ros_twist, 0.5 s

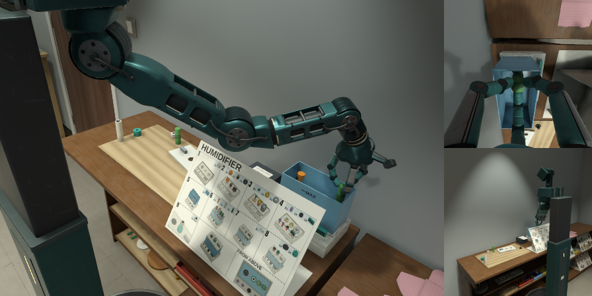R 540 -413 203, 0 0 -100, -86 50 0, 19, tips 0 -18 152, 16 9 152, -15 8 152. Base. Camera -241 -630 752, 64 56 -52, 68 -73 5

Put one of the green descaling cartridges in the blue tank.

twist: {linear: {x: 0.000, y: 0.000, z: -0.006}, angular: {x: 0.00, y: 0.00, z: 0.00}}
gripper: {position: 0.004}
thumb: {thumb_x: 0.000, thumb_y: 0.000, thumb_z: 0.000}
index: {index_x: 0.002, index_y: 0.000, index_z: 0.000}
middle: {middle_x: 0.000, middle_y: -0.002, middle_z: 0.000}
cmd_vel: {linear: {x: 0.000, y: 0.000}, angular: {z: 0.000}}
